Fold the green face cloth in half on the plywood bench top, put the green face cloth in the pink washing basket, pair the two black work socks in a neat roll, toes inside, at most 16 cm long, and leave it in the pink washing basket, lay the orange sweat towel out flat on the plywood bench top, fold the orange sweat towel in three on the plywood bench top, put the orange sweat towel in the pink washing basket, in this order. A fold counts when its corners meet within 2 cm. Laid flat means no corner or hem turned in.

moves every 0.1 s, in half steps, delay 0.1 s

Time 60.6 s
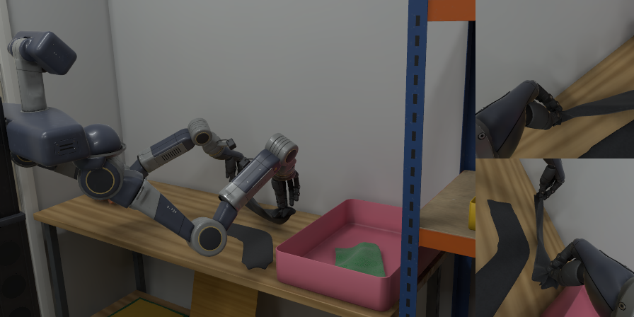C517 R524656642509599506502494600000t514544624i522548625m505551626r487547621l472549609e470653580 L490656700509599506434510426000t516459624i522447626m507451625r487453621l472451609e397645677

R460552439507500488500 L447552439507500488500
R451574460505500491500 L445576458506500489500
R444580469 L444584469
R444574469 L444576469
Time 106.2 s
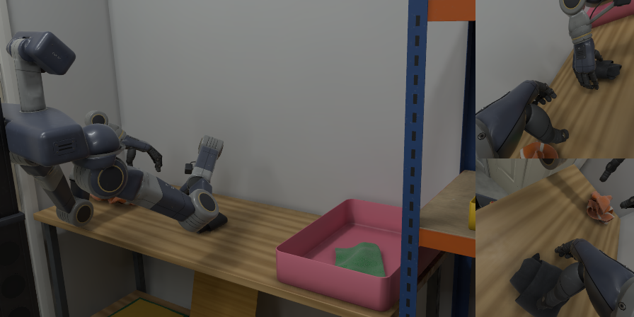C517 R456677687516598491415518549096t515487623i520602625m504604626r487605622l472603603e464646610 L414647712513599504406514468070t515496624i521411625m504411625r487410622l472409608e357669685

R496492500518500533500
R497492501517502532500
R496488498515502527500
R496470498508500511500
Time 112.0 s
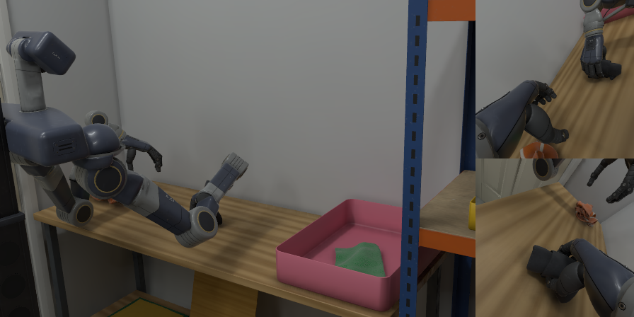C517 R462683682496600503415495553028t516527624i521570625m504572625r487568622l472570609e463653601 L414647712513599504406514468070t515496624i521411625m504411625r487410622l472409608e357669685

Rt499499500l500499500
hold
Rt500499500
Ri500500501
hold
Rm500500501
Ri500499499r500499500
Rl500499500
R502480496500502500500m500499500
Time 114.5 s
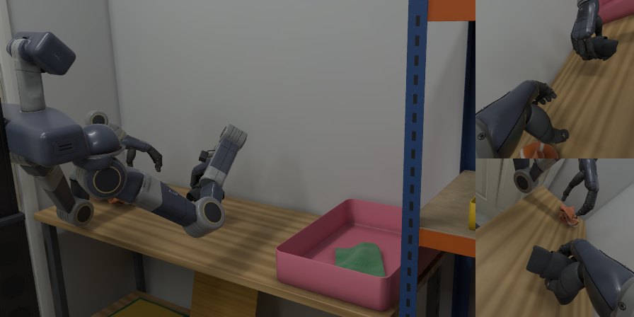C517 R464660680496600503423495564031t515524624i521570625m504571625r487566622l472568609e469647601 L414647712513599504406514468070t515496624i521411625m504411625r487410622l472409608e357669685

R529490473502520501500
R543486460502528501500
R553482454503532499500
R557482451503536499500
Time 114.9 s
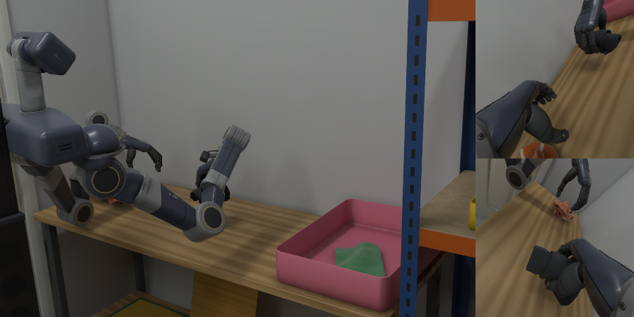C517 R470658675497600505432494574031t515524624i521570625m504571625r487566622l472567609e469649596 L414647712513599504406514468070t515496624i521411625m504411625r487410622l472409608e357669685

R558482449502536501500
R557482451502536501500
R557482451502536501500
R555482450502536501500e504504459
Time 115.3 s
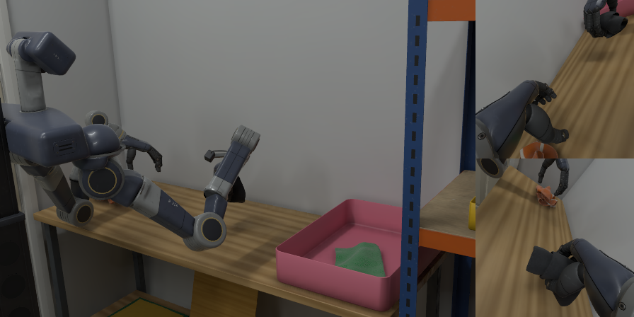C517 R483654665498600507455492589031t515524624i521570625m504571625r487566622l472567609e470652587 L414647712513599504406514468070t515496624i521411625m504411625r487410622l472409608e357669685

R555480450503536499500
R555480450503536499500
R557482451502536501500
R557482451502536501500
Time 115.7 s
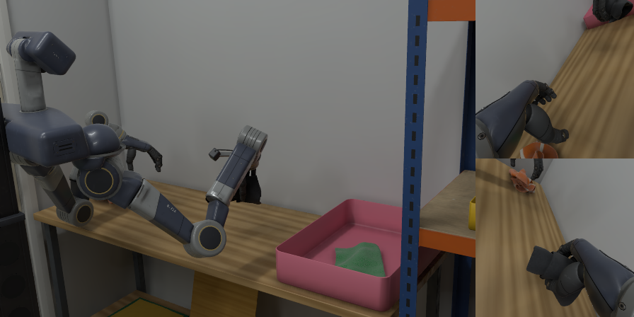C517 R495650654500600510481490598031t515524624i521570625m504571625r487566622l472567609e470653579 L414647712513599504406514468070t515496624i521411625m504411625r487410622l472409608e357669685

R557482451503536499500
R555482450503536499500
R554482452502536501500
R556482453503536499500
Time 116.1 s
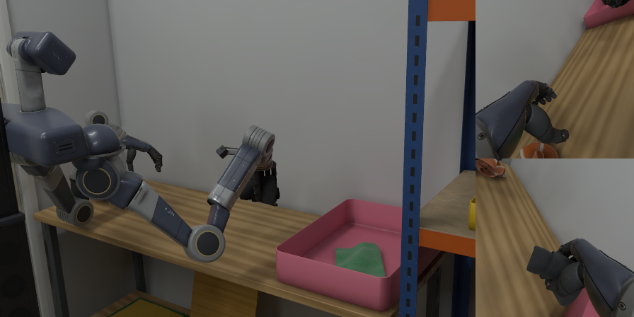C517 R508647644502599512508488599031t515524624i521570625m504571625r487566622l472567609e470653573 L414647712513599504406514468070t515496624i521411625m504411625r487410622l472409608e357669685

R557484451503536499500
R558486452503536499500
R558490452503536499500e504492480
R559492455502536496500e503494479
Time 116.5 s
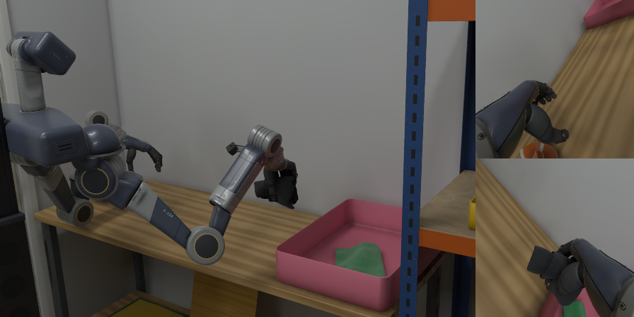C517 R521644633505599513535486593031t515524624i521570625m504571625r487566622l472567609e471652569 L414647712513599504406514468070t515496624i521411625m504411625r487410622l472409608e357669685

R560496453503536495500
R562498454504536493500
R562500454504536493500
R564502455503536495500
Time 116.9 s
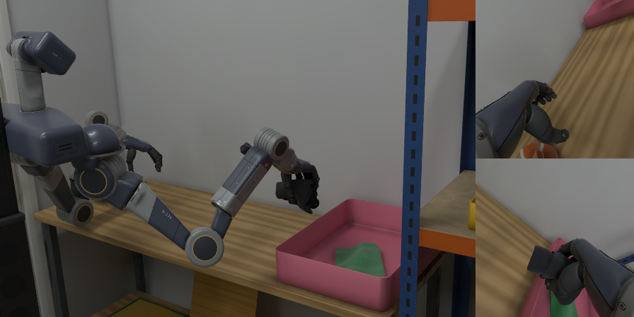C517 R535643623511598513558483579031t515524624i521570625m504571625r487566622l472567609e471652566 L414647712513599504406514468070t515496624i521411625m504411625r487410622l472409608e357669685

R564502455503536495500
R564502455502536492500
R564502455502536492500
R563502457504536493500
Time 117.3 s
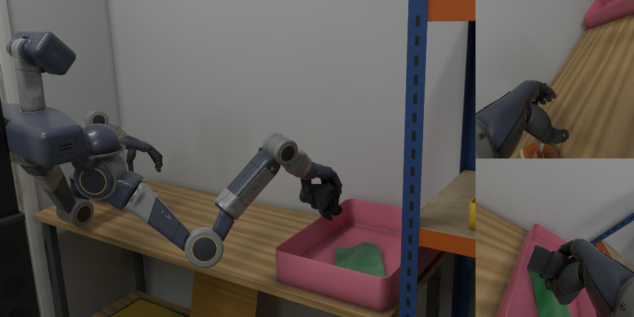C517 R550644613518598511577479560031t515524624i521570625m504571625r487566622l472567609e471651564 L414647712513599504406514468070t515496624i521411625m504411625r487410622l472409608e357669685

R563502457504536493500
R563502457504536493500
R564500458503536495500e512482500
R562502459501536494500
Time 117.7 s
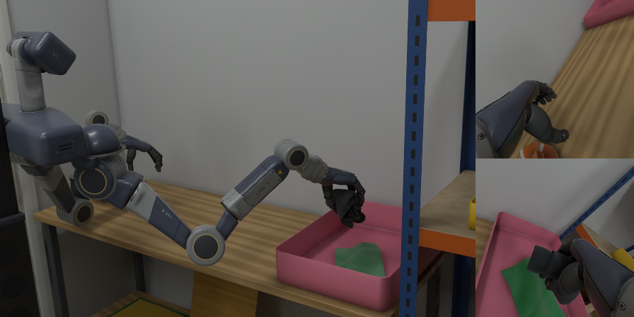C517 R565645603525596508589474537031t515524624i521570625m504571625r487566622l472567609e473650565 L414647712513599504406514468070t515496624i521411625m504411625r487410622l472409608e357669685

R559506459502536492500
R551514466504536493500
R546518471504536493500
R544532474501534494500
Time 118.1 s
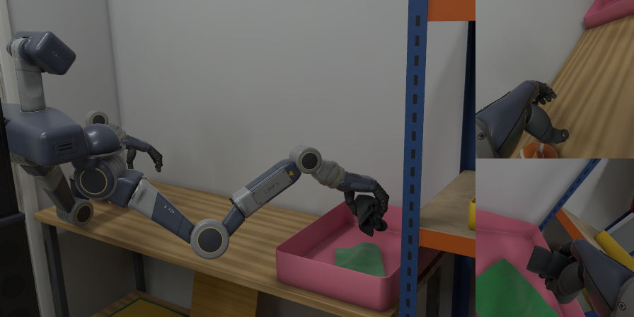C517 R578647594530595503595470511031t515524624i521570625m504571625r487566622l472567609e475646566 L414647712513599504406514468070t515496624i521411625m504411625r487410622l472409608e357669685

R541550475499530497500
R532566483500530500500
R521576491501530498500
R509572496499526497500
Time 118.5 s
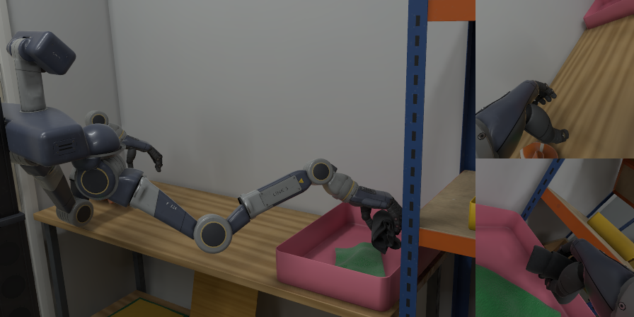C517 R588658588531595496594468488031t515524624i521570625m504571625r487566622l472567609e476645570 L414647712513599504406514468070t515496624i521411625m504411625r487410622l472409608e357669685

R501562498498520499500
R496550503499512502500
R492544502501504503500
R487538502503500504500
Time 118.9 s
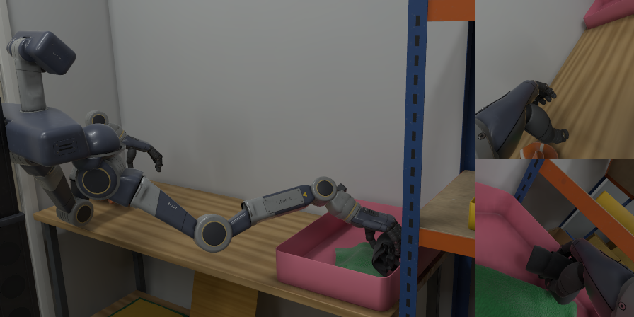C517 R589672587530595491591468474031t515524624i521570625m504571625r487566622l472567609e475646574 L414647712513599504406514468070t515496624i521411625m504411625r487410622l472409608e357669685

R485534503503500504500
R489520503
hold
hold
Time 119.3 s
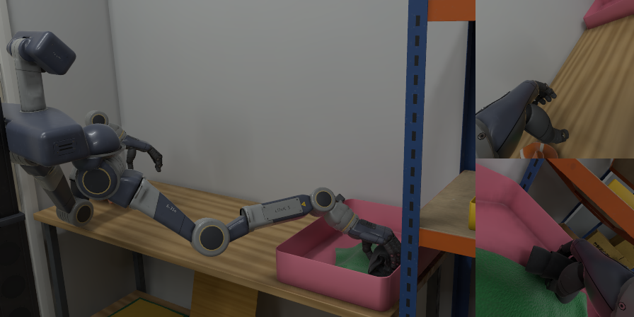C517 R587680588528596492592471473031t515524624i521570625m504571625r487566622l472567609e474649574 L414647712513599504406514468070t515496624i521411625m504411625r487410622l472409608e357669685

R496498498
hold
Lt500495500i500505500m500504500r500504500l500506501
Rt500493501i500506501m500506500r500507501l500507501 Lt500494500i500506500m500505500r500505500
Rt500481502i500518502m500518501r500519501l499519500 Li500506500m500505500r500505500
Rt500474501i500525501m500520501r500526501l499525498 Lt500499500i500502500m500501500r500504500
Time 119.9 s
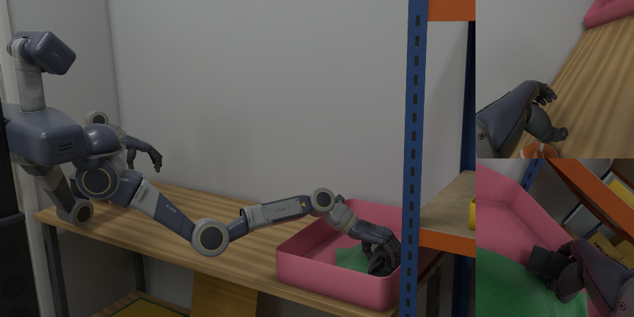C517 R587680588528596492592471473037t515522624i521573626m504574625r487569623l472571610e474649574 L414647712513599504406514468061t515491624i521415625m504414625r488414622l472414609e357669685

Rt500475499i500521499m500520499l499522496 Lt500493500i500504500m500502500
Rt500479497m500511499r500515498l501512496 Lt500498500i500501500m500502500
Rt500483497i500504499m500506499l501506497 Lt500494500i500504500
Rt501487497 Lt500502500i500499500
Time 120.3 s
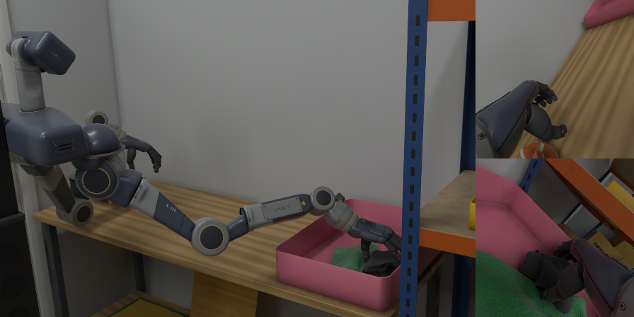C517 R587678588529596492592470473083t515499625i521597626m504596625r487595622l472595607e474649574 L414647712513599504406514468054t515487624i521419625m504417625r488417622l472415609e357669685

Rt501490498
hold
Rt501496499
Rt501498499
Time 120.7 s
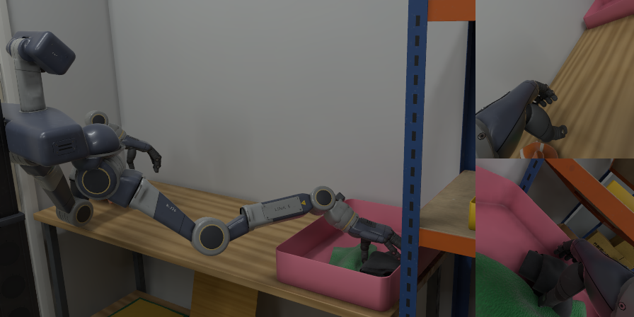C517 R587678588528596492592471473092t515491623i521598625m504597625r487598621l473595607e474648574 L414647712513599504406514468056t515488624i521418625m504417625r488417622l472415609e357669685

Rt501499500
Rt501500500
Rt501501500
Rt501502500
R497502501t501503501
R497480501t501504501
R497452501t501504501 L499500502
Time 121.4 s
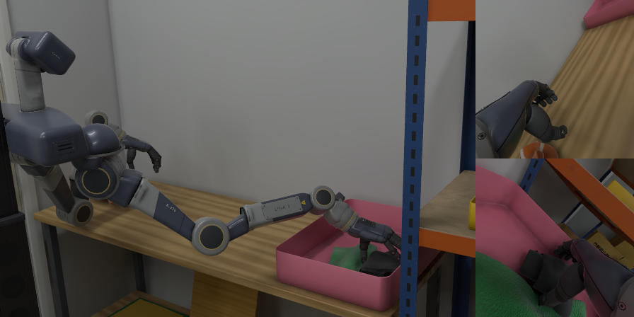C517 R587678588528596492592471473090t515492623i521598625m504597625r487598621l473595607e474648574 L414647712513599504406514468056t515488624i521418625m504417625r488417622l472415609e357669685

R495420502t500503501e515480494 L500500509504494497500
R492398502e519470494 L499502518507486495500
R484392507e520468502 L499504522509482491500
R475402516502498501500e515474506 L500504525510482490500
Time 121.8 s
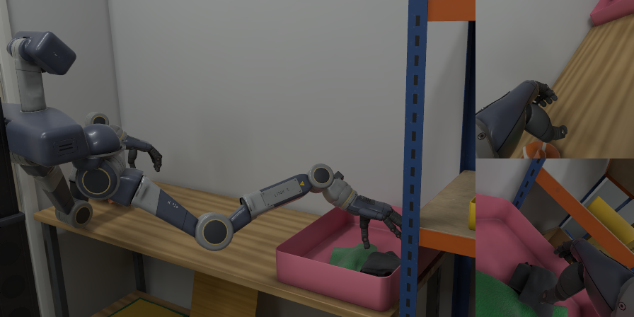C517 R586660589528596492592470473086t515496625i521598625m504597625r487598621l472595607e476645573 L414647714515598509409517462056t515488624i521418625m504417625r488417622l472415609e357670684

R461426529505488503500e506492501 L502506526511482492500
R449452538511476506500 L502506526511482492500
R435476547516470509500 L503504524511482492500
R427486553518468510500 L503504524512482491500
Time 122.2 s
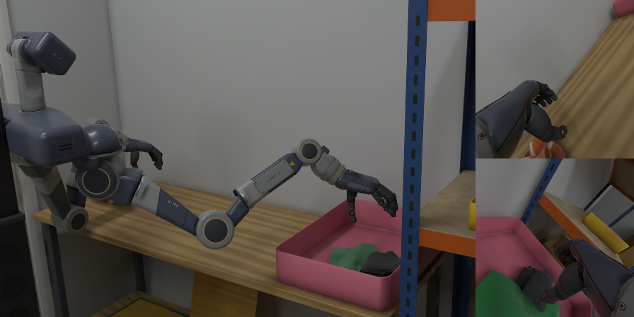C517 R577647596526596501595474483086t515496625i521598625m504597625r487598621l472595607e477644572 L415649721519596519416526452056t515489624i521418625m504417625r488417622l472415609e354673679

R422492558516466509500 L503506524512482491500
R422494560516466509500 L502506526509482491500
R421496561518466510500 L503506527509482491500
R422496562518466510500 L504506525511482492500
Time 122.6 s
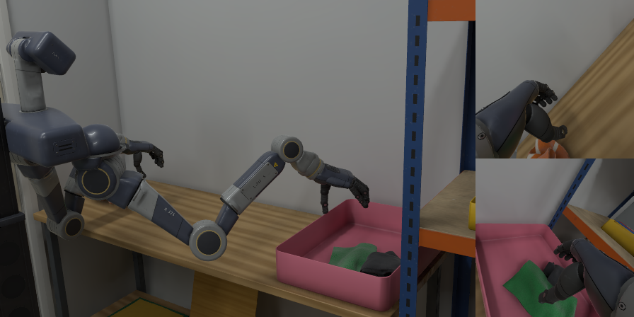C517 R561645609518597518598481504086t515496625i521598625m504597625r487598621l472595607e473651573 L416650727522593529426535443056t515489624i521418625m504417625r488417622l472415609e352675674

R422496562518468510500e485518503 L503506524512482491500
R423498560517468511500 L503506524512482491500
R426502560518468512500 L503504524511482492500
R429504562519470515500 L504506525509482491500
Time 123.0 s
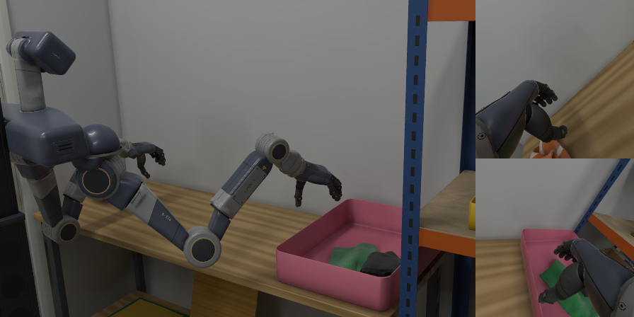C517 R544644623505594533595486526086t515496625i521598625m504597625r487598621l472595607e469655574 L418651733523589540436544437056t515489624i521418625m504417625r488417622l472415609e350677669

R433506559520472518500 L504506525510482490500
R437508557519474520500 L504506525512482491500
R437512557520476522500 L504506525511482492500
R439514558519476524500 L503506524511482492500
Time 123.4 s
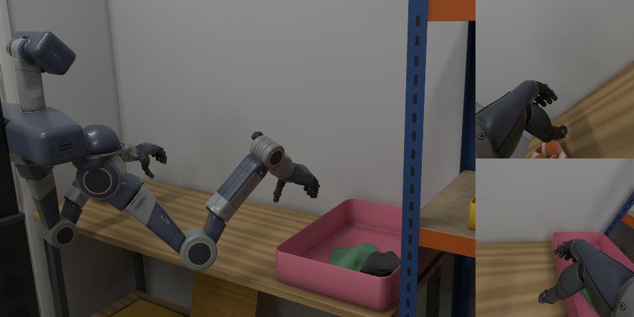C517 R529646637485588545590493544086t515496625i521598625m504597625r487598621l472595607e466658577 L419652739523584549448553433056t515489624i521418625m504417625r488417622l472415609e349678665

R439514558520474522500 L502506526511482492500
R439514558520476522500 L503506527509482491500
R439516558518476521500 L504506525509480491500
R439516558518476521500 L503504527512480491500
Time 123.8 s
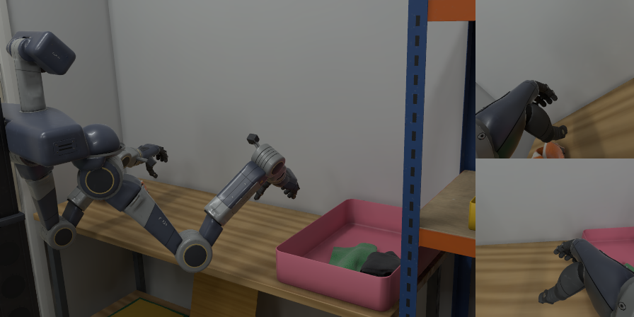C517 R515649650462576552581500559086t515496625i521598625m504597625r487598621l472595607e462661582 L420654745520579558461561431056t515489624i521418625m504417625r488417622l472415609e349679664

R439514558521476521500 L504504525512482491500
R439514560521476521500 L504506525511482492500
R439516560518476521500 L504506525511482492500
R439516558518476521500 L504504525511482492500
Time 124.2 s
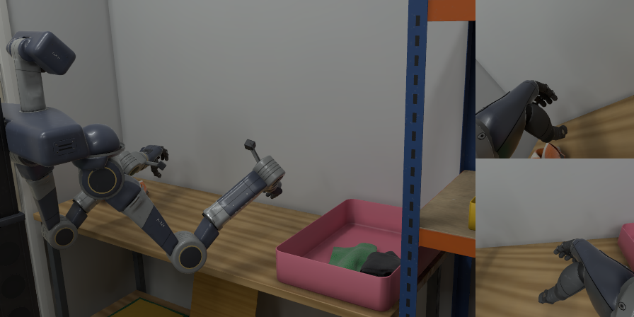C517 R501652663441561553568502573086t515496625i521598625m504597625r487598621l472595607e457664586 L422655751516572567475569432056t515489624i521418625m504417625r488417622l472415609e350679664

R442514555519478520500 L504504525509482491500
R447514551517480519500 L504506523509484491500
R458510539513484514500 L503504520508486493500
R472506526509490509500e497500505 L502504517507488495500
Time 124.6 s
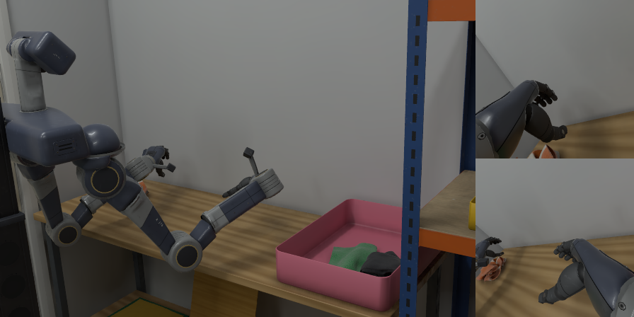C517 R489655675425544549555501584086t515496625i521598625m504597625r487598621l472595607e454666591 L423656757511567574488575434056t515489624i521418625m504417625r488417622l472415609e353678666

R487502511 L501502510505492496500
R495500502
L499498497500500500500
R498498499500500500500
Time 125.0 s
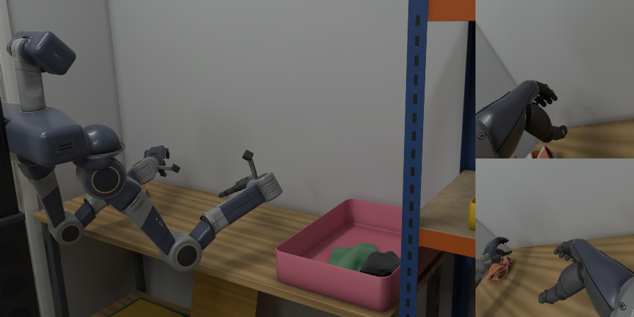C517 R486655677422541548552500585086t515496625i521598625m504597625r487598621l472595607e453666592 L423656759509564576493577436056t515489624i521418625m504417625r488417622l472415609e354677667

hold
B499500501
B491499505
B477497513
B461495522
